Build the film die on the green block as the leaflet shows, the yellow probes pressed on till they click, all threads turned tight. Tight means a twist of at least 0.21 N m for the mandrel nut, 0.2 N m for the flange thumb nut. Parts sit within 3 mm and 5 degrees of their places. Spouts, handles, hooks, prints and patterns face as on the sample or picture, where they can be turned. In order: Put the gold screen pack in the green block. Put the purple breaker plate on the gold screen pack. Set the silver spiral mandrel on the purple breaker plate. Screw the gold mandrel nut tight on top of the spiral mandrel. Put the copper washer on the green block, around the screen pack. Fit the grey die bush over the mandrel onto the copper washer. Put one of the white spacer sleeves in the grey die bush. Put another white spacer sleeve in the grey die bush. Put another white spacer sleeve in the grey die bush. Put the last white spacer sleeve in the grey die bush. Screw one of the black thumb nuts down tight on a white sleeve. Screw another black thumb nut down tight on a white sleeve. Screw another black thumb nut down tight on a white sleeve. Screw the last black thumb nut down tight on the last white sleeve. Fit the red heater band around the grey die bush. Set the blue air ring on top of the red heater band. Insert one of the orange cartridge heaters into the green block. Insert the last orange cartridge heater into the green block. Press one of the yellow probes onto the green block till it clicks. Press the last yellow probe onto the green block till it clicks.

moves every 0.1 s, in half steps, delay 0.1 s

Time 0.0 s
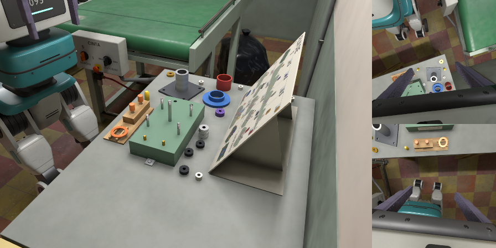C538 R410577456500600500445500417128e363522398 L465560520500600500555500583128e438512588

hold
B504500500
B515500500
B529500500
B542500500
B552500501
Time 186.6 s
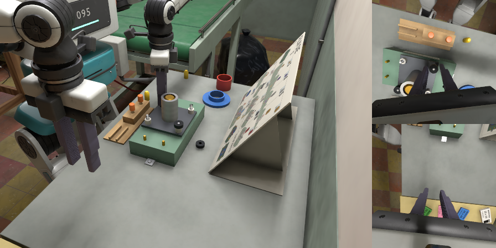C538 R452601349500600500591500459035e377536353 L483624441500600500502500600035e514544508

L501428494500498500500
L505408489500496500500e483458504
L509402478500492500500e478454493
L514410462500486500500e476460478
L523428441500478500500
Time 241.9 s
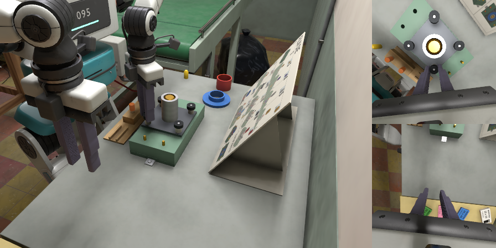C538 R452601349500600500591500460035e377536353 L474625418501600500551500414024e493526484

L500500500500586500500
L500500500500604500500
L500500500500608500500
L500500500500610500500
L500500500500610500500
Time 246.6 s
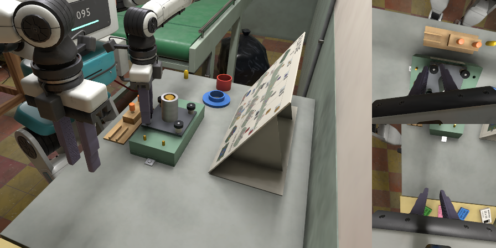C538 R452601349500600500591500459035e377536353 L474625418500600500488500599035e507549486

L500500500500396500500
L501500498500396500500
L498500499500396500500e492476502
L500498500500396500500
L500500500500396500500
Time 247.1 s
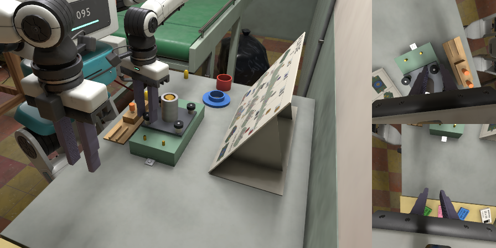C538 R452601349500600500591500459035e377536353 L474625418500600500411500545035e505544486

L500500500500396500500
L500500500500396500500
L500500500500396500500
L500500500500396500500e485472498
L500500500500396500500
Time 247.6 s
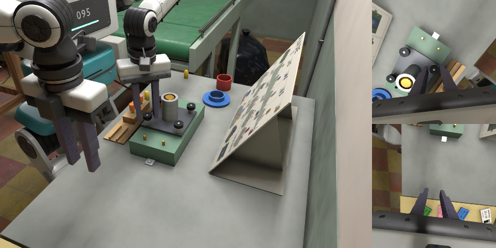C538 R452601349500600500591500459035e377536353 L474625418500600500418500443035e502538485

L500498500500396500500
L500500500500396500500
L500500500500396500500
L500500500500396500500
L500500500500396500500
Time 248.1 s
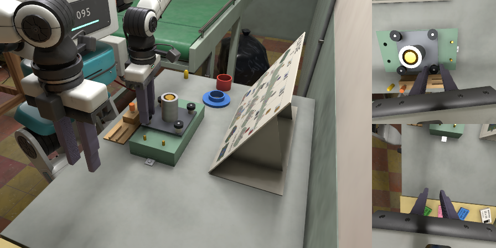C538 R452601349500600500591500460035e377536353 L474625418500600500492500400035e498531485

L500500500500396500500e471468494
L500500500500404500500
L500498500500440500500
L500500500500478500500
L500500500
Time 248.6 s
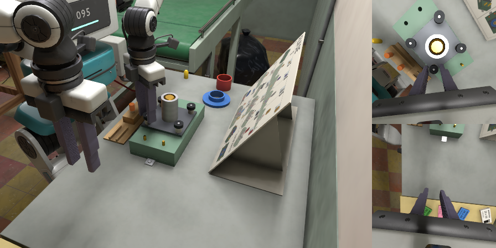C538 R452601349500600500591500459035e377536353 L474625418500600500563500422035e492525484

hold
L500500500502502501465
hold
L500500500500500500500
hold
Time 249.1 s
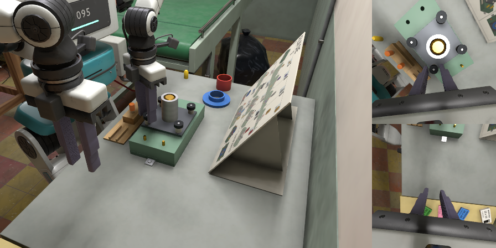C538 R452601349500600500591500459035e377536353 L474625418500600501563501422035e493526484

hold
L500500500
L500500500500508500500
L500500500500544500500
L500500500500582500500
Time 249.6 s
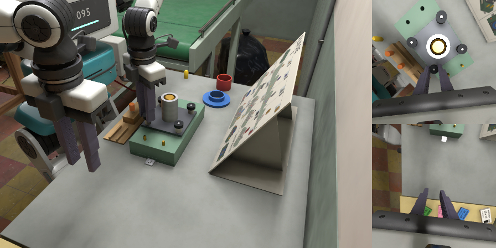C538 R452601349500600500591500459035e377536353 L474625418500600501558500418024e494527484

L500500500500600500500
L500500500500602500500
L500500500500604500500
L501500498500604500500
L501500498500604500500
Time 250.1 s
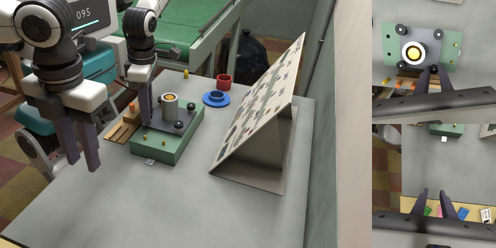C538 R452601349500600500591500459035e377536353 L474625418501600500468501405024e500535485

L501500498500604500500
L501500498500604500500
L501500498500604500500e511518502
L501500498500604500500
L501500498500604500500
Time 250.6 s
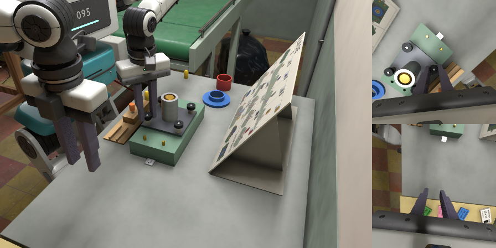C538 R452601349500600500591500459035e377536353 L474625418501600500404501473024e503541485

L501500498500604500500
L501500498500604500500
L501500498500604500500
L501500498500604500500e506514501
L500500500500604500500
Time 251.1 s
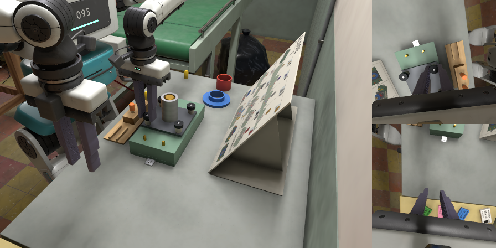C538 R452601349500600500591500459035e377536353 L474625418500600500424500565024e506547486

L500500500500604500500
L500500500500604500500
L500500500500604500500
L500500500500604500500
L500500500500604500500
